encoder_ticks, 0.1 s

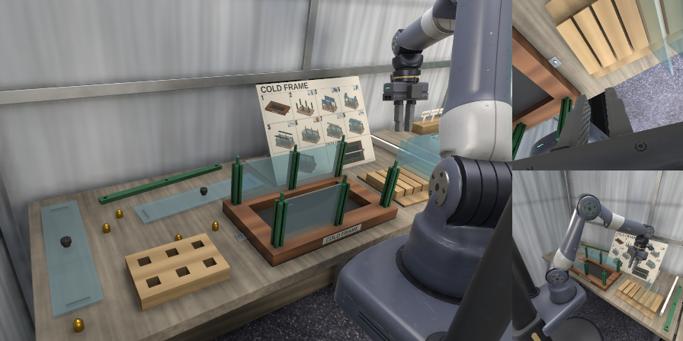R joints 37 35 75 -6 86 -19, 391 -273 195, -28 9 -95, -28 -96 0, 20. Torso joints 535. Base. Camera -154 569 504, 74 -49 -46, -53 -85 6
2464,2450,2903,1982,3025,1832,20,535,0,0,2048

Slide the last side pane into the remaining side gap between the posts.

2502,2469,2884,1946,3009,1706,20,535,0,0,2048
